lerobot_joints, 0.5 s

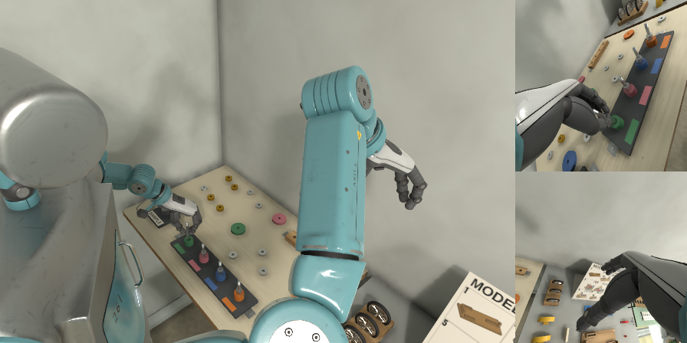R joints 102 6 -55 75 51 -108 53, 552 -30 1295, 0 0 -100, 100 0 0, 96, tips 15 -12 123, 21 106 124, 4 106 125. L joints -54 39 28 134 37 -44 12, 242 395 872, 0 0 -100, -100 3 0, 8, tips 16 -36 124, 24 -59 125, 7 -60 125. Torso joints 371. Base. Camera 261 -415 1670, 19 79 -59, 98 -22 3
{"right_j1.pos": 102.0, "right_j2.pos": 5.8, "right_j3.pos": -55.1, "right_j4.pos": 74.8, "right_j5.pos": 51.3, "right_j6.pos": -108.3, "right_j7.pos": 53.2, "right_grip.pos": 100, "right_thumb_x.pos": 15.0, "right_thumb_y.pos": -12.0, "right_thumb_z.pos": 123.1, "right_index_x.pos": 21.2, "right_index_y.pos": 105.6, "right_index_z.pos": 124.3, "right_middle_x.pos": 4.0, "right_middle_y.pos": 106.3, "right_middle_z.pos": 125.3, "left_j1.pos": -54.4, "left_j2.pos": 39.0, "left_j3.pos": 27.7, "left_j4.pos": 133.7, "left_j5.pos": 36.9, "left_j6.pos": -44.3, "left_j7.pos": 11.8, "left_grip.pos": 9, "left_thumb_x.pos": 15.7, "left_thumb_y.pos": -36.4, "left_thumb_z.pos": 123.9, "left_index_x.pos": 24.1, "left_index_y.pos": -59.0, "left_index_z.pos": 124.7, "left_middle_x.pos": 6.8, "left_middle_y.pos": -60.2, "left_middle_z.pos": 125.1, "t1.pos": 371.5, "forward.pos": 0.0, "left.pos": 0.0, "turn_left.pos": 0.0}

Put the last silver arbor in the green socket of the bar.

{"right_j1.pos": 102.0, "right_j2.pos": 5.8, "right_j3.pos": -55.1, "right_j4.pos": 74.8, "right_j5.pos": 51.3, "right_j6.pos": -108.3, "right_j7.pos": 53.2, "right_grip.pos": 100, "right_thumb_x.pos": 15.0, "right_thumb_y.pos": -12.0, "right_thumb_z.pos": 123.1, "right_index_x.pos": 21.2, "right_index_y.pos": 105.6, "right_index_z.pos": 124.3, "right_middle_x.pos": 4.0, "right_middle_y.pos": 106.3, "right_middle_z.pos": 125.3, "left_j1.pos": -53.2, "left_j2.pos": 38.6, "left_j3.pos": 25.7, "left_j4.pos": 131.7, "left_j5.pos": 35.8, "left_j6.pos": -43.0, "left_j7.pos": 11.2, "left_grip.pos": 0, "left_thumb_x.pos": 15.9, "left_thumb_y.pos": -44.4, "left_thumb_z.pos": 121.8, "left_index_x.pos": 23.2, "left_index_y.pos": -55.1, "left_index_z.pos": 123.3, "left_middle_x.pos": 6.6, "left_middle_y.pos": -55.3, "left_middle_z.pos": 123.1, "t1.pos": 371.5, "forward.pos": 0.1, "left.pos": 0.0, "turn_left.pos": 0.0}
